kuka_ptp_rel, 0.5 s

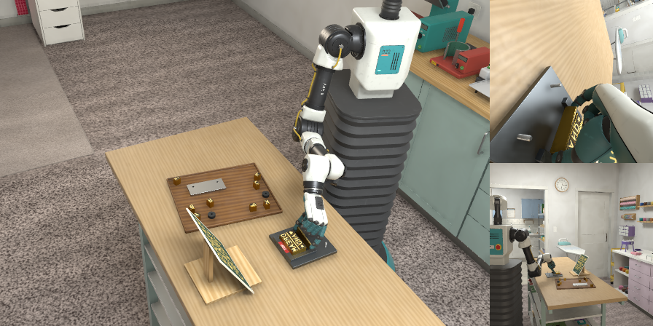R joints 8 14 99 2 -63 -26, 508 -362 43, 16 -46 -88, 94 33 0, 52, tips 15 1 125, 16 91 125, 6 45 63, -10 43 56, -22 41 51. Torso joints 433. Base. Camera 1599 -756 1204, -78 14 -61, 14 99 4

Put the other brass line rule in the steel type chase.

PTP_REL {A1 -1.70, A2 1.52, A3 0.70, A4 1.96, A5 2.99, A6 2.41}
GRIP(36.8)
SET_thumb({thumb_x 1.6, thumb_y 0.1, thumb_z -0.1})
